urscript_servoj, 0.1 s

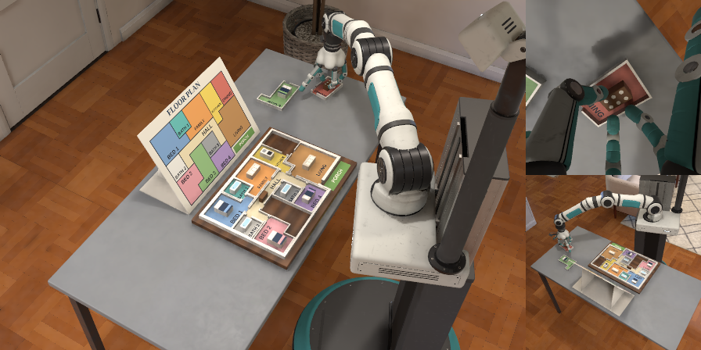R joints 71 70 47 0 64 140, 294 -686 40, 0 0 -100, -86 52 0, 33, tips 0 -25 146, 113 -37 129, 14 20 147, -15 20 147, -113 -36 129. Torso joints 684. Base. Camera 238 1097 1505, 11 -66 -75, -99 -17 0
servoj([1.2431, 1.2153, 0.8174, 0.0012, 1.1103, 2.4426])
rq_move(201)
set_thumb([0.000, -0.025, 0.146])
set_index([0.113, -0.037, 0.129])
set_middle([0.014, 0.020, 0.147])
set_ring([-0.015, 0.020, 0.147])
set_little([-0.113, -0.036, 0.129])
set_torso([0.684])
set_base([0.000, 0.000, 0.0000])

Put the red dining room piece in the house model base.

servoj([1.2440, 1.2340, 0.8115, 0.0014, 1.0960, 2.4416])
set_index([0.113, -0.036, 0.130])
